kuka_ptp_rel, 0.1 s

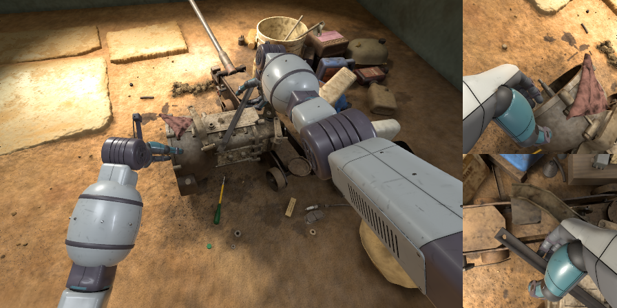R joints 103 7 -17 30 26 -74 114, 1097 -194 265, 37 65 -66, -20 -64 -74, 50, tips 21 23 153, 30 93 155, 6 93 155. L joints 59 12 -13 99 15 -76 100, 856 121 261, 33 -71 -62, -39 -70 60, 53, tips 21 -21 153, 29 -95 155, 6 -94 155. Torso joints 5. Camera 338 -12 929, 58 -9 -81, -16 -99 0

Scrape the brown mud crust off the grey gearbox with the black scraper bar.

R: PTP_REL {A1 -0.01, A2 -0.04, A3 0.00, A4 -0.13, A5 -0.01, A6 0.12, A7 -0.03}
R: GRIP(50.2)
L: PTP_REL {A1 -0.04, A2 0.16, A3 0.16, A4 0.29, A5 0.18, A6 -0.24, A7 -0.07}
L: GRIP(56.7)
